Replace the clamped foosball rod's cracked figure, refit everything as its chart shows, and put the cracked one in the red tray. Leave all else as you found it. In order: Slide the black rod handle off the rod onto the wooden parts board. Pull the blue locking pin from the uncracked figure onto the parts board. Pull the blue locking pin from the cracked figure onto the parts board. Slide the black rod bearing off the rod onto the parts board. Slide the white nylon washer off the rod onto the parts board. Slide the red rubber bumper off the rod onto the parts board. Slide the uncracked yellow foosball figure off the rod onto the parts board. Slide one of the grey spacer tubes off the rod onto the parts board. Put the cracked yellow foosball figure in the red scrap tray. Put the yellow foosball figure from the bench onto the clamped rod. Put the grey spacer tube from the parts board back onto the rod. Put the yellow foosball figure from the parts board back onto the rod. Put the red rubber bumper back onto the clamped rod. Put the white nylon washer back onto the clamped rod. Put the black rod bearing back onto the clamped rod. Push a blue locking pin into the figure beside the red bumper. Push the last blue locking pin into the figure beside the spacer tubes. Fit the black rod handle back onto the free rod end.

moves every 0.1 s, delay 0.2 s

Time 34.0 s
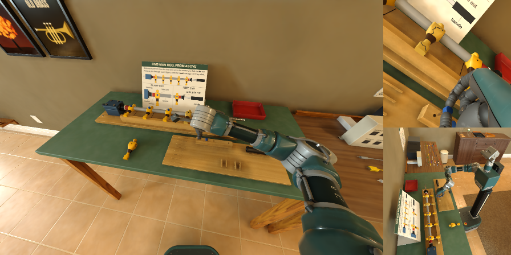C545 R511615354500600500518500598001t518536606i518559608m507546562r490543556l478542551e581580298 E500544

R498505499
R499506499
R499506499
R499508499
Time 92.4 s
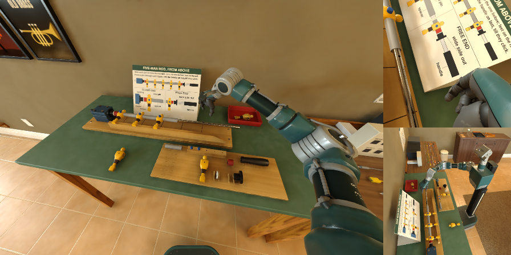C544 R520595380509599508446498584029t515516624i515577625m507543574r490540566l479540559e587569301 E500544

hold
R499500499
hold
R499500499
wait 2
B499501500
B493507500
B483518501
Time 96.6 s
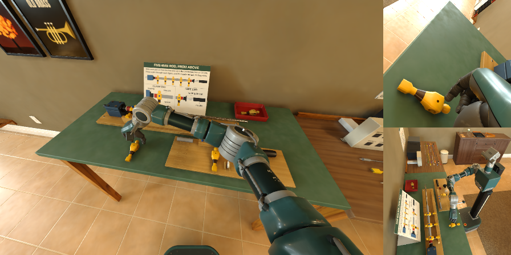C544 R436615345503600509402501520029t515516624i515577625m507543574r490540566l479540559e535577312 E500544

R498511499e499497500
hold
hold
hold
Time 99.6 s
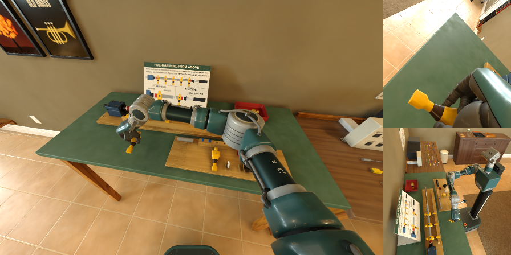C544 R438611343501600509401500514011t515527624i516562625m507544568r490540560l479540554e537565315 E500544

R553500502
R553500502t503519495m500501498r499501498l500501498
R553499503499501499500
R552499503
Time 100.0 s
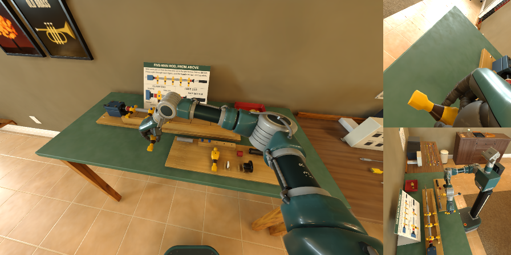C544 R460610345501600508401500515011t515527624i516562625m507544564r490541557l479541552e558566313 E500544

R551500503498501500500r500502499
R552500503
R552499503
R552499502499500499500
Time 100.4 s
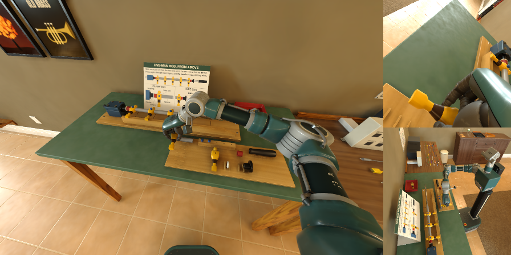C544 R483609346501600506401500517012t516527624i516562625m507545563r490543556l478542551e577568307 E500544

R552499503498500499500
R552500503498501500500e530497477
R552500503
R552499503
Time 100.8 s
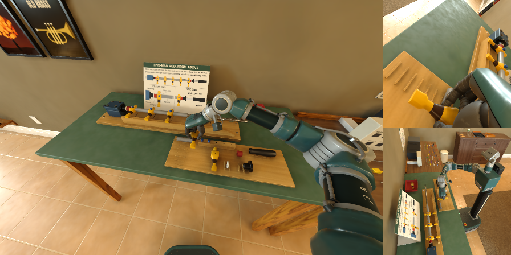C544 R507609348501600504401500517012t516527624i516562625m507545563r490543555l478542551e593569297 E500544

R551499503499500499500
R551499504
R551501504499500500500e517496480
R552501505
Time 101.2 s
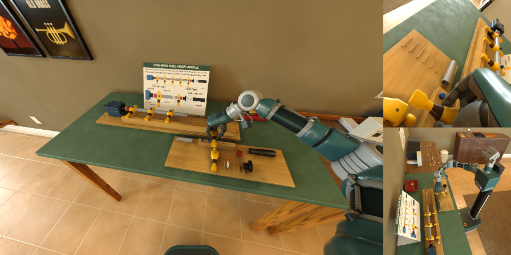C544 R530609349501600503402501518012t516527624i516562625m507545563r490543555l478542551e604568286 E500544

R552500505
R552501505
R551501506
R551502507
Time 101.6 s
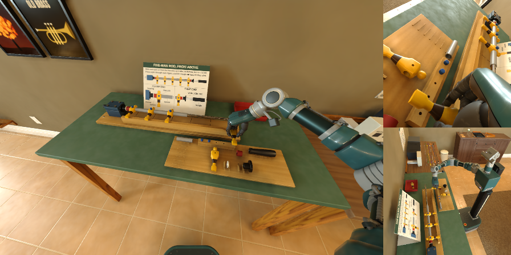C544 R553609352500600502402500517012t516527624i516562625m507545563r490543555l478542551e611567278 E500544

R548502514e499497502
R542503522500499499500
R529503533500497499500
R516505539499497499500
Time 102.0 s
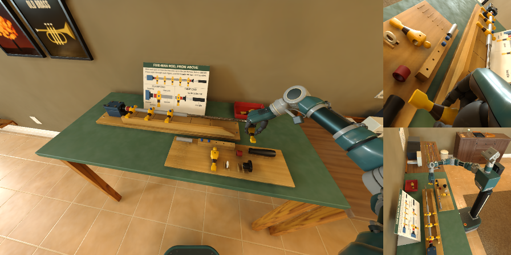C544 R575611357500600502402500517012t516527624i516562625m507545563r490543555l478542551e613566275 E500544

R505504533499497499500
R500502522
R499500509
R499499502
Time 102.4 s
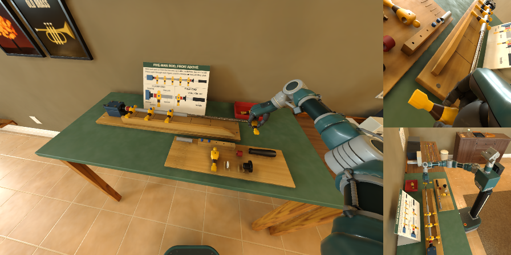C544 R582613371500600500401500513012t516527624i516562625m507545563r490543555l478542550e601566289 E500544

hold
Rt503520494i502482493
hold
hold
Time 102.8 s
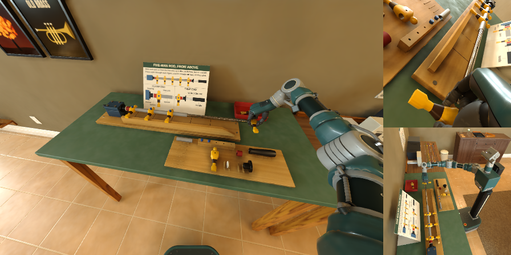C544 R582613373501600501401501513012t516527624i516562625m507545563r490543555l478542550e598566293 E500544

R498498498
R497498498
hold
hold
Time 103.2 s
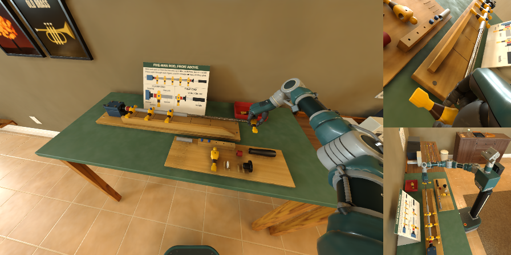C544 R582613373501600501401501513012t517526624i515562625m507545563r490543555l478542550e598566293 E500544

hold
R496499498501499500500
R493499497502498499500
R491499498502498499500
R490499500
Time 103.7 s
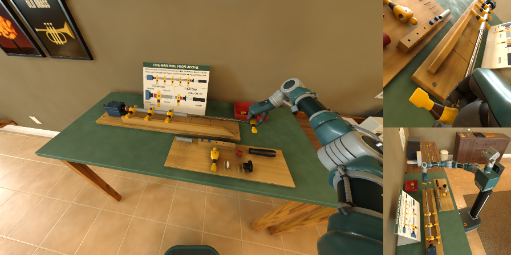C544 R581613373501600502401501512012t517526624i515562625m507545563r490543555l478542550e598566292 E500544

R489499501
R489499500
R493499499t500520494i503482494
hold
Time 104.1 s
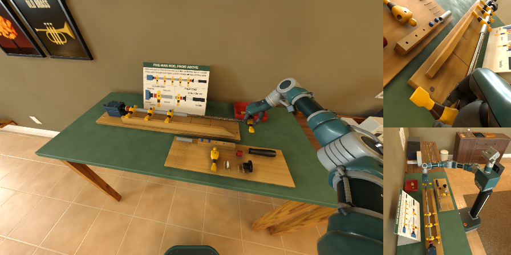C544 R577613373502600503401502511012t517526624i515562625m507545563r490543555l478542550e598566292 E500544

hold
hold
hold
hold
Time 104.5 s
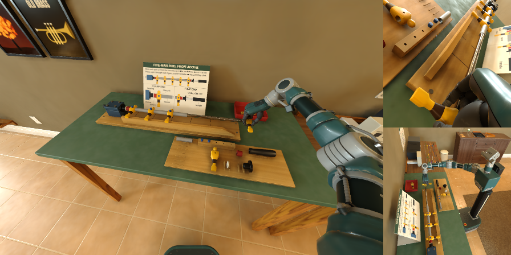C544 R576613374502600503401501511012t516527624i515563625m507545563r490543555l478542550e598567292 E500544

hold
R492499500
R484499501e496497504
R473499503
R465499505
R455499506500501500500
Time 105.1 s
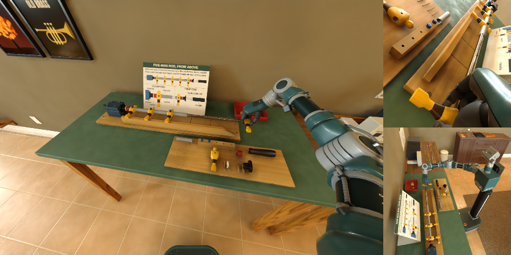C544 R573613374502600503401501511012t516527624i515563625m507545563r490543555l478542550e598566293 E500544

R448499508
R445499508
R445499508e477499516
R445499508
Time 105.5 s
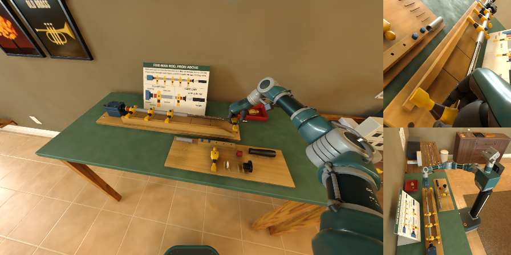C544 R555613378502600503401502512012t516527624i515563625m507545563r490543555l478542550e592567297 E500544

R445498508501501500500
R445499508
R446499508
R447499508500501501500
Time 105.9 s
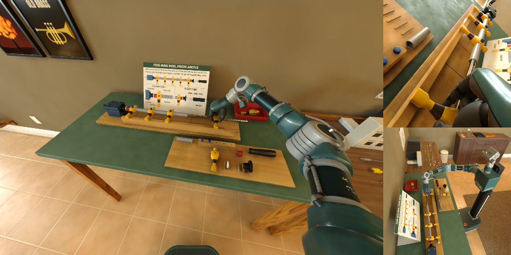C544 R531613382502600503401502512012t516527624i515563625m507545563r490543555l478542550e582567304 E500544

R449499508e462496514
R459499506
R471499503
R481499502
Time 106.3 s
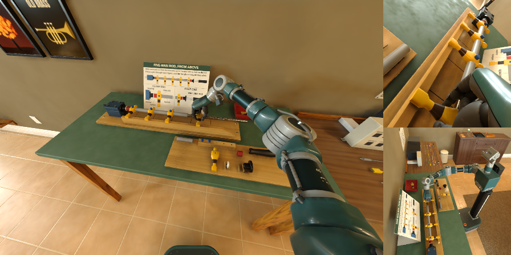C544 R509613386501600502401501513012t516527624i515563625m507545563r490543555l478542550e566567311 E500544

R486499501
R492499500t500519494i503481493
hold
hold
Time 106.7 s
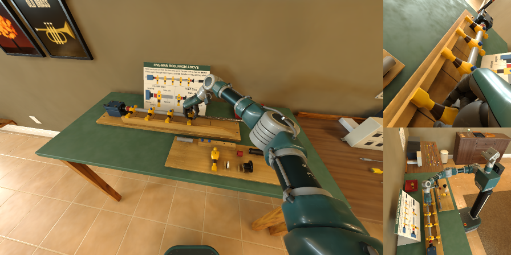C544 R499613387501600503401501513012t516527624i515563625m507545563r490543555l478542550e558566313 E500544

R499500499499500500500t500515496i503486495
R499500499498500500500t500505499i501495499
Rt500499500i500501500
Rt500499500i499501500
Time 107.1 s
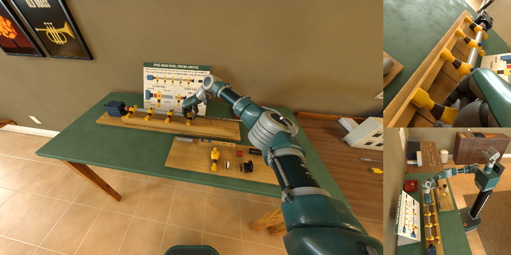C544 R499613388501600502401501513012t516527624i515563625m507545563r490543555l478542550e557566313 E500544

Rt500498500i500502500
R499497498t500498500i500502500
R499487498t500495500i500507500m500500502r500499501l500499501
R499476498501501499500t499492500i499510500m500499506r500499502l501497503
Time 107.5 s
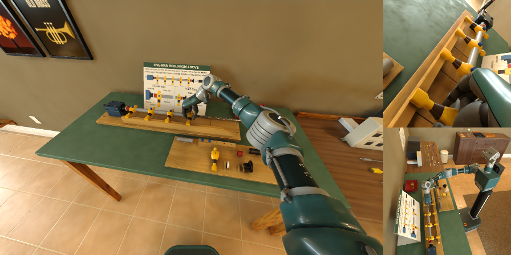C544 R499613388501600501401501513015t516525624i515565626m507545563r490543555l478542550e557566313 E500544

R499473496502504499500t499495500i500508500m500498507r500499505l500499504
R499478493501508500500m500499507r500497505l500499503
R498488490501513500500m500500505r500498506l501500506e522494495
R497499488500517500500r500500504l501499504e524498493
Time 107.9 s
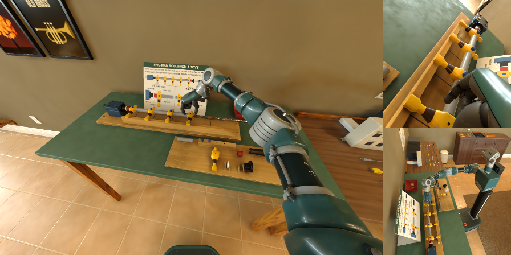C544 R499605387502600502401502516026t516518624i515574626m507543568r490542558l478540553e559562313 E500544

R496504486500518501500r500501503l501500504e523500493
R496505486500518501500m499500501r500500502
R497504486500519500500l500500501
R497503487499519500500r500500501
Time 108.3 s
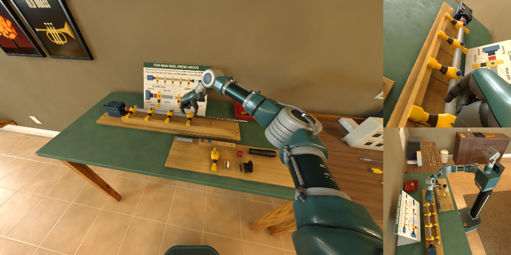C544 R498603383502600503408501538026t515518624i515575626m507543573r490541564l479539558e569561310 E500544

R496503487499519501500r500500501
R496505487500519500500
R497505486500519500500
R497504486500519500500
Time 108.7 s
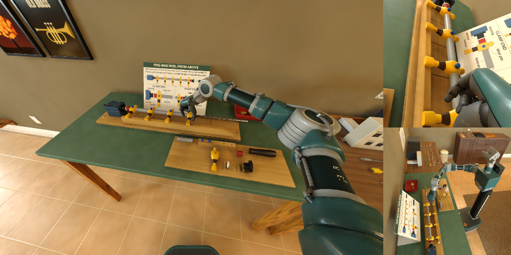C544 R497605378502600502422500563026t515518624i515575626m506543574r490540566l479539559e576559308 E500544

R497504487500519500500
R496504487499519500500
R496504487499519500500e496497502
R496504487500519500500
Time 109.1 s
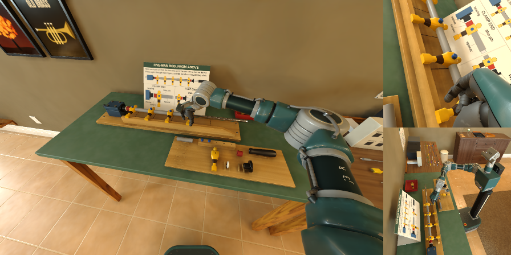C544 R496607372502600502443500582026t515518624i515575626m506543574r490540566l479539559e578558307 E500544

R497504487500519500500
R497504486500519500500
R496504486500519500500
R496505487500519500500
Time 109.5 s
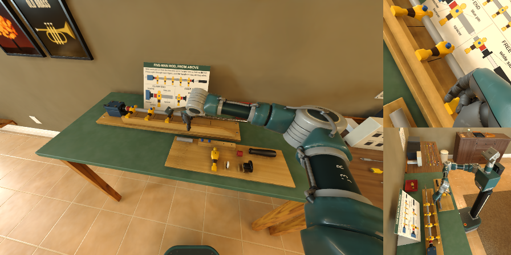C544 R495609367502600501469500595026t515518624i515575626m506543574r490540566l479539559e577557308 E500544

R497505487499519500500e488500505
R497505487499519500500
R497507489500516500500
R497511491500513500500
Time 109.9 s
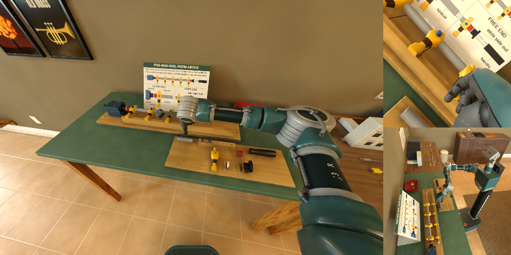C544 R494611362501600500497500600026t515518624i515575626m506543574r490540566l479539559e573558310 E500544

R498515494500508500500
R499517496500504499500
R499511498
R499503499500500500500
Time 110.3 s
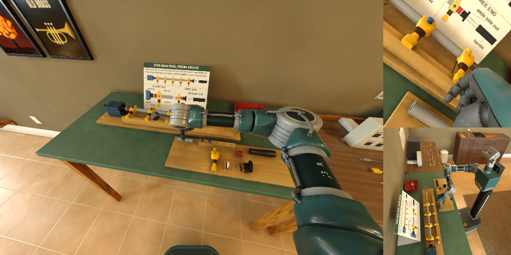C544 R493616358500600500517500599026t515518624i515575626m506543574r490540566l479539559e569561311 E500544

hold
hold
R498506499t500503500i500497500
R498513499500499500500t500505500i500494500
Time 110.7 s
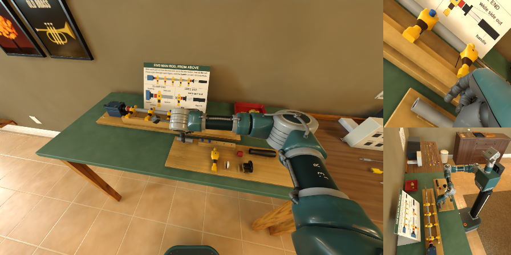C544 R493619358501600500518500598026t515518624i515575626m506543574r490540566l479539559e568563311 E500544

R498515499
R499511500t500504500i500494500e499504500
R499506499t500504500i500494500e500500500
R499501499i500494500
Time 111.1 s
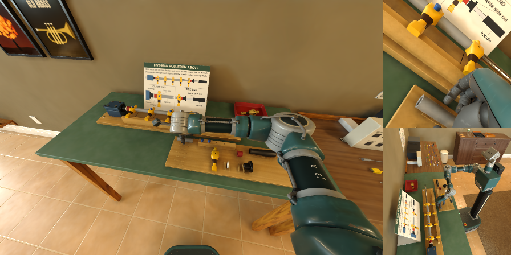C544 R493623358501600500517500599020t515522624i516571626m506543574r490540566l479539559e568565311 E500544

Rt500504500i500494500
Rt500504500i500494500
Rt499504500i500493500
Rt500504500i500498499
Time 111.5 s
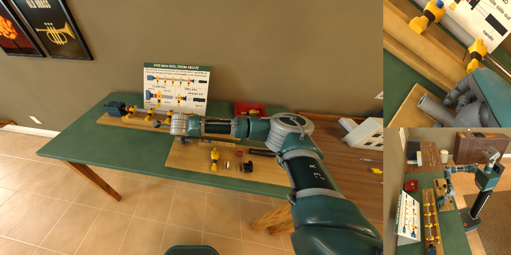C544 R493625358501600500517500599013t515526624i516564626m506543574r490540566l479539559e568565311 E500544

Rt500505500
R499498498t500504499i501491498
R499488499t501510497i502484496m500500497r500500498l500500498
R500477499t501516495i503478493r500500497l501500497
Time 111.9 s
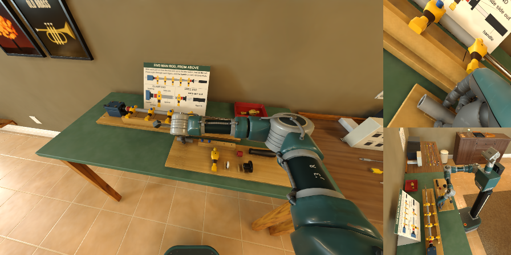C544 R493625358501600500517500599009t515529625i515563626m506543574r490540566l479539559e568565311 E500544

R506468499t501519494m501500497
R515466500t502519494i503482493m501500497r500500497l501501497
R530475500m500500497r500500497e527486490
R543489500t502518494m500500497l500500498e536492484
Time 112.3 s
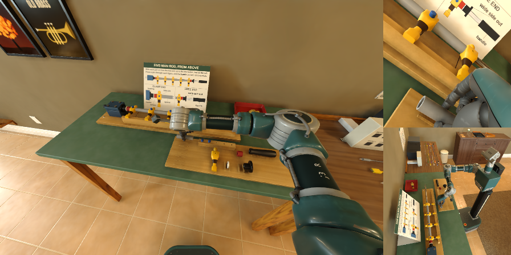C544 R494616358501600500517500599008t515528625i516559626m506543571r490540563l479539557e569561311 E500544

R550497500m500500497r500500497l500500498e541496479
R551500500e541497476
R551500500500501499500t502518495m500500497r500501497l500501498
R551499500
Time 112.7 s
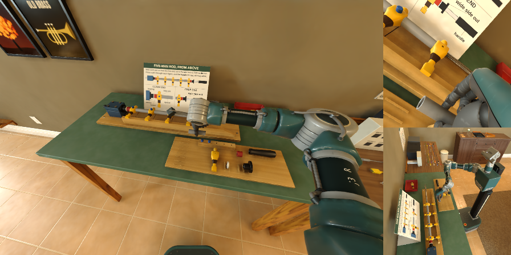C544 R511610358501600500517500598008t515528624i516559626m507544568r490540560l479540554e584557304 E500544

R551499500m500500497l500501498
R551500500i503483494m500501498r499501498
R551500500e530499467
R551500500e527497467
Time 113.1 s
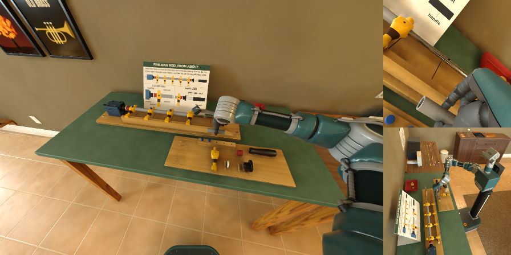C544 R534609359501600500518500598008t515528624i516559626m507544565r490541558l479541552e600556292 E500544

R552500500t502519494m500501499r500502499l500501500e524498467
R552500500e521499468
R552499500
R551500501
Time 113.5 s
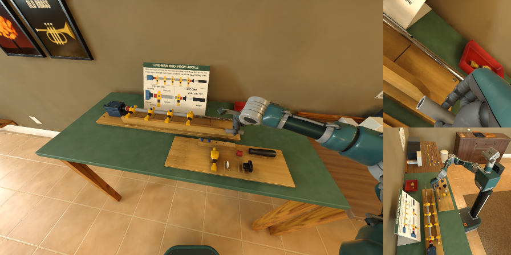C544 R556610359501600500518500598009t515528624i516559626m507545563r490542556l478541551e612556278 E500544

R548501509t503517495i503482493
R542502518
R529504530
R516504537
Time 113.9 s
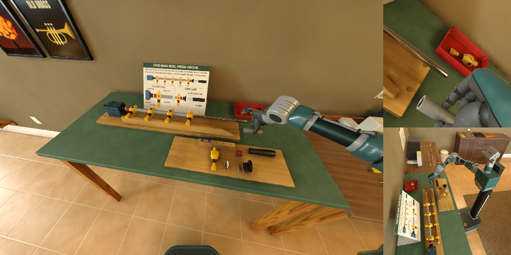C544 R579610361501600500518500598009t515529624i516560626m507546562r490543556l478542551e618556267 E500544

R505503532e487499525
R500502521501501499500
R499499510
hold
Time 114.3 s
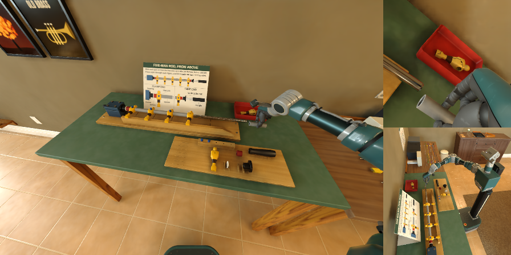C544 R588612374501600499518501598009t516528624i516559626m507546562r490543556l478542551e614557274 E500544

hold
hold
hold
hold
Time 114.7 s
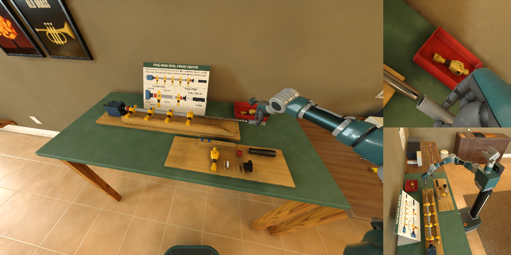C544 R588612377502600500519500598009t516528624i516559626m507546562r490543556l478542551e613556276 E500544

hold
R498500499t501518495
hold
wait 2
R500498501500498500500
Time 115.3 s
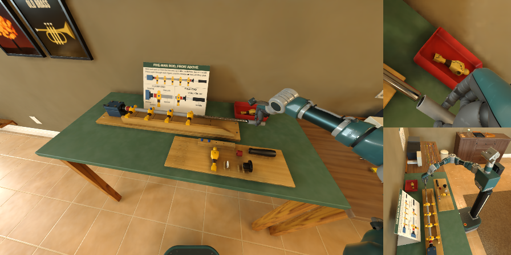C544 R588612378502600500519500598009t516528624i516559626m507546562r490543556l478542551e613557276 E500544

R500498502500497500500
R499499501
R497499500
R493499500
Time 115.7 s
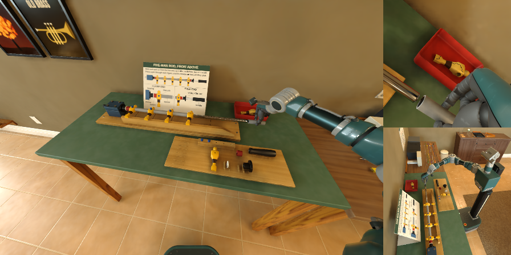C544 R588612378502600500516500599009t516528624i516559626m507546562r490543556l478542551e613557276 E500544

R490499500
R489499500
R490499500
R493499500
